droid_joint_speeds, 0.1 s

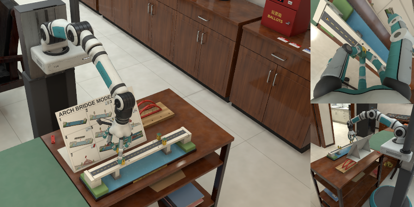R joints 0 63 55 -8 64 -78, 763 -36 157, -3 -13 -99, 15 98 -13, 13, tips 0 -13 146, 89 -29 144, 8 12 146, -9 13 146, -90 -29 145. Torso joints 767. Base. Camera 1838 -692 1310, -64 51 -58, 59 80 5

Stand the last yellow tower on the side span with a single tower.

[0.00, 0.05, -0.04, 0.00, -0.01, 0.00, 1.00, 0.000, 0.000, 0.000, 0.000, 0.000, 0.000, 0.000, 0.000, 0.000, 0.000, 0.000, 0.000, 0.000, 0.000, 0.000, 0.000, 0.000, 0.000, 0.00]
